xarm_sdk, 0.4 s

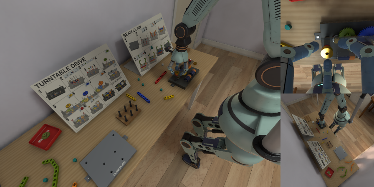R 342 -34 819, 0 0 -100, -58 -82 0, 42, tips 0 -26 147, 30 14 148, -24 15 147. Base. Camera 107 572 1355, 44 -48 -76, -79 -62 -6
arm.set_servo_cartesian([342.1, -33.9, 819.0, -179.8, 0.1, -35.2])
arm.set_gripper_position(252)
arm.move_thumb(0.0, -25.8, 146.6)
arm.move_index(29.7, 14.3, 147.7)
arm.move_middle(-24.2, 15.1, 147.2)
base.move(0.0, 0.0, 0.0)

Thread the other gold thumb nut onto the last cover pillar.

arm.set_servo_cartesian([338.0, -66.7, 842.1, -179.8, 0.1, -21.2])
arm.set_gripper_position(208)
arm.move_thumb(0.0, -25.4, 146.5)
arm.move_index(22.5, 12.8, 146.7)
arm.move_middle(-22.2, 13.4, 146.5)
base.move(-0.1, 0.2, 0.0)
